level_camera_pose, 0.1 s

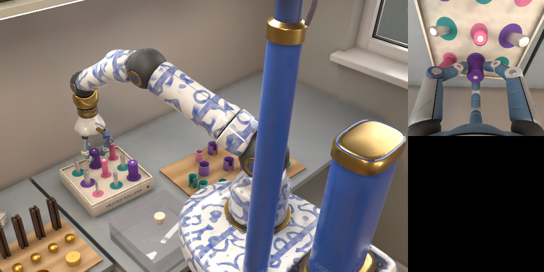R -331 879 1179, 1 100 1, -96 1 -26, 32, tips 0 -25 146, 20 12 146, -21 12 146. Base. Camera 1750, 1 56 83, 100 -2 0
R417720545501600501404501474032t500500500i500500500m500500500 B500500500

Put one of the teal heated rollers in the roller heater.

R417720545501600501404501474045t500494500i506503500m495503501
